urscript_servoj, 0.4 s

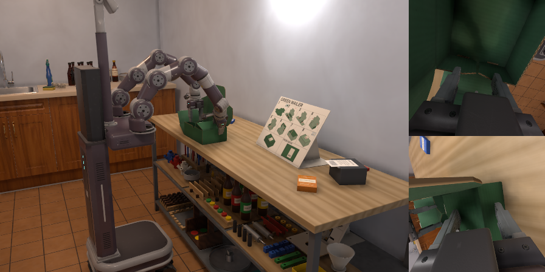R joints 11 30 27 90 69 46 -60, 528 -128 90, 30 63 -71, -1 -75 -66, 68. L joints -10 41 0 93 -1 45 -77, 507 107 90, 1 0 -100, -100 -4 -1, 62. Torso joints 635. Base. Camera -478 -1796 602, 46 84 -28, 88 -48 -1
servoj([0.1953, 0.5155, 0.4743, 1.5625, 1.2122, 0.8088, -1.0453]) # right
rq_move(71) # right
servoj([-0.1832, 0.7082, 0.0027, 1.6297, -0.0096, 0.7884, -1.3423]) # left
rq_move(88) # left
set_torso([0.635])
set_base([0.000, 0.000, 0.0000])

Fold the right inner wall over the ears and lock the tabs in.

servoj([0.1889, 0.5257, 0.4656, 1.5540, 1.1938, 0.8053, -1.0223]) # right
rq_move(79) # right
servoj([-0.1836, 0.7182, 0.0125, 1.6343, -0.0106, 0.7578, -1.3361]) # left
rq_move(90) # left
set_base([0.000, 0.000, 0.0003])
